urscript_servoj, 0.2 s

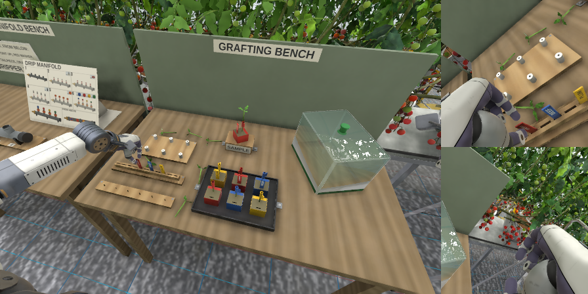R joints 65 72 -55 127 31 -89 74, 549 -376 344, 35 -19 -92, 81 -43 40, 16, tips 17 25 107, 17 69 108, 6 43 74, -10 40 66, -22 39 60. L joints 24 70 -36 94 57 -46 22, 550 461 88, 0 0 -100, -100 -1 0, 5, tips 15 -32 124, 15 -61 126, 7 -43 74, -9 -40 66, -21 -39 60. Torso joints 771. Base. Head 15 45. Camera 129 21 665, 68 18 -71, 26 -97 0
servoj([1.1282, 1.2506, -0.9643, 2.2132, 0.5376, -1.5530, 1.2943]) # right
rq_move(213) # right
set_thumb([0.017, 0.025, 0.107]) # right
set_index([0.017, 0.069, 0.108]) # right
set_middle([0.006, 0.043, 0.074]) # right
set_ring([-0.010, 0.040, 0.066]) # right
set_little([-0.022, 0.039, 0.060]) # right
servoj([0.4105, 1.2144, -0.6214, 1.6330, 0.9972, -0.8014, 0.3828]) # left
rq_move(241) # left
set_thumb([0.015, -0.032, 0.124]) # left
set_index([0.015, -0.061, 0.126]) # left
set_middle([0.007, -0.043, 0.074]) # left
set_ring([-0.009, -0.040, 0.066]) # left
set_little([-0.021, -0.039, 0.060]) # left
set_torso([0.771])
set_base([0.000, 0.000, 0.0000])
set_head([0.2580, 0.7839])

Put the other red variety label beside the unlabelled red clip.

rq_move(212) # right
set_index([0.017, 0.068, 0.108]) # right
set_little([-0.021, 0.039, 0.060]) # right
servoj([0.4066, 1.2089, -0.6235, 1.6274, 0.9903, -0.7953, 0.3832]) # left
set_middle([0.006, -0.043, 0.074]) # left
